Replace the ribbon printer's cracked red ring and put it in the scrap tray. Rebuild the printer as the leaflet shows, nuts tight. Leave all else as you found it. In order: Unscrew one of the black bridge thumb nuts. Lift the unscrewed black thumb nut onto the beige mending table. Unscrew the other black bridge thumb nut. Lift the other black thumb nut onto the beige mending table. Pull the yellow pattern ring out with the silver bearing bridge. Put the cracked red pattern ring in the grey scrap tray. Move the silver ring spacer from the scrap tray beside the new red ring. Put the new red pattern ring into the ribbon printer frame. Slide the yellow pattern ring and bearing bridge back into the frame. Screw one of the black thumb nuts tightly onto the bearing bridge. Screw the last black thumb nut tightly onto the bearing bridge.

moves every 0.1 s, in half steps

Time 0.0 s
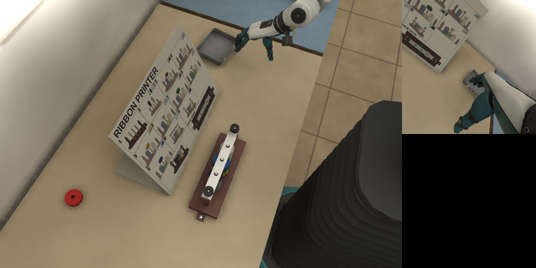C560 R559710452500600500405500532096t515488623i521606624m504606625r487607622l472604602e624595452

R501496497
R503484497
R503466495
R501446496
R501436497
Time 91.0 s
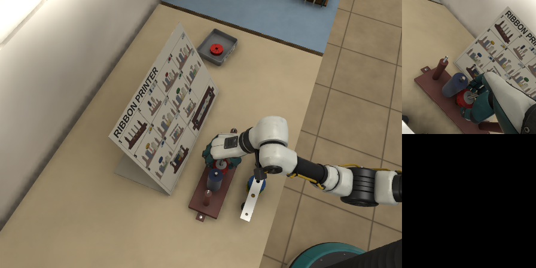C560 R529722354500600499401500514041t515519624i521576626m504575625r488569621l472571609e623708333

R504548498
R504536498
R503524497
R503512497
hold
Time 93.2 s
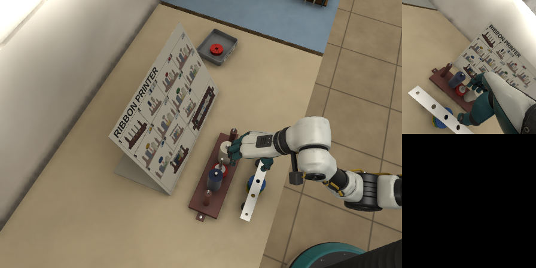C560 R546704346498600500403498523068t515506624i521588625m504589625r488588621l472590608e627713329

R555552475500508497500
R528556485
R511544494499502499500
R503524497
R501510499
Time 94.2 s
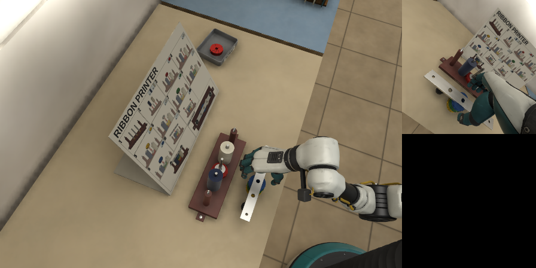C560 R556718342500600500404500528068t515506624i521588625m504589625r488588621l472590608e639721325

R503554491501500499500
R501562496
R503560497
R503550497
R503538497
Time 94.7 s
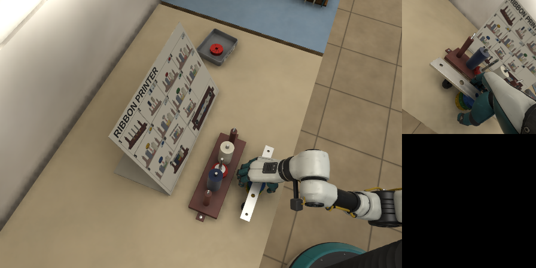C560 R556732341501600500404500528068t515506624i521588625m504589625r488588621l472590608e646725323

R501528499
R501514499
hold
hold
R501496499m501499500
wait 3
R500496500
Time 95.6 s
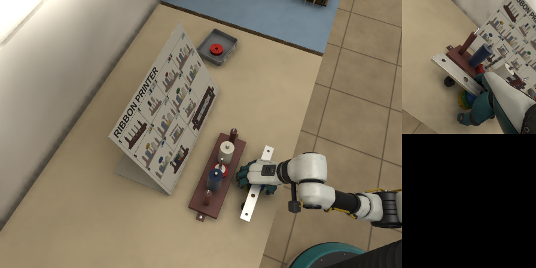C560 R556737341500600500404500528067t515506624i521588625m504588625r488588621l472590608e648726322

hold
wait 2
Rt500505500i500495500m500495500r500495500l501493501
Rl501492501
Rt500505500i500495500m500495500r500495500
Rt500504500i500495500m499495500r500495500l500495500
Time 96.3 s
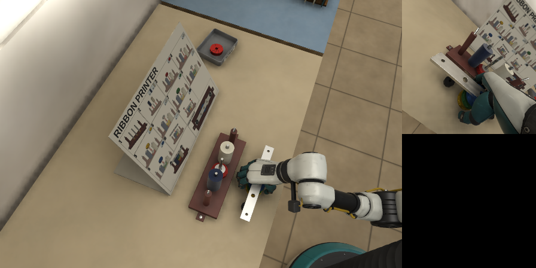C560 R556737342500600500404500528058t515510624i521583625m505583625r488583621l473583609e648726322

Rt500504500i500495500m499495500r500495500l500496500
Rt500504500i500495500m500495500r500495500l500496500
Rt500504500i500495500m500495500r500495500l500496500
Rt500504500i500495500m500495500r500495500l500496500
Rt500504500i500501500m500501500r500495500l500496500
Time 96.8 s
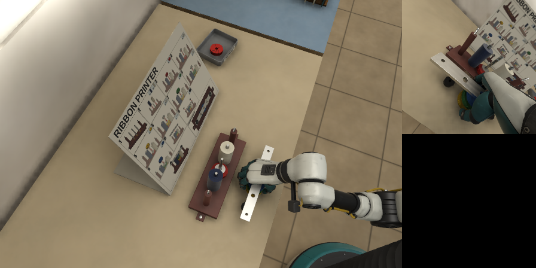C560 R556737342500600500404500528047t515515624i521577625m504576625r488575622l473576609e648726322

Rt501506500i500497500m500499500
Rt501517497i500492499m500496499
Rt502526494i500485497m500492498
R501494499t502527493i499484497m501491498
R501484499t502528493i499482497m501489498r499497500l500497500
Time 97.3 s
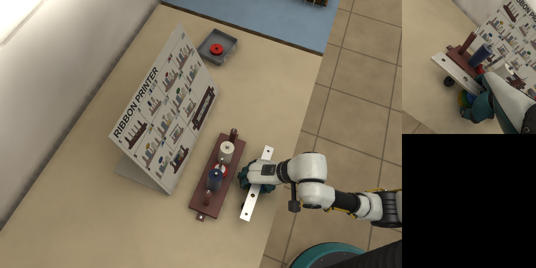C560 R556737342500600500404500528042t515519624i521577625m504576625r488572622l473574609e648726322

R501468499t502527493i499482496
R501450499m500489497r500498500
R501438499
R500428497
R500420497
